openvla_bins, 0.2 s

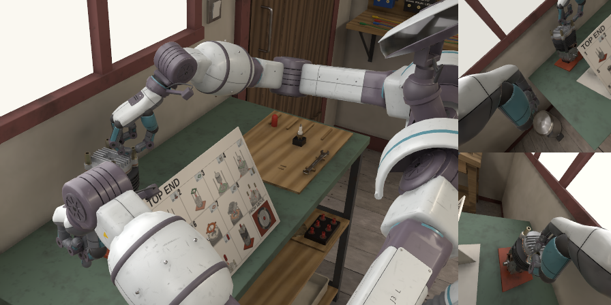R -244 0 1515, -6 87 50, -92 14 -36, 0, tips 24 43 133, 27 71 136, 9 56 78. L -269 202 1113, -3 86 51, 67 40 -63, 0, tips 29 -55 100, 26 -61 154, 8 -55 93. Base. Camera 1038, 3 -86 -51

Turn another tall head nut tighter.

129 128 128 128 136 132 0 128 128 128 128 128 128 128 128 128 128 128 128 128 128 128 0 128 128 128 128 128 128 128 128 128 128 128 128
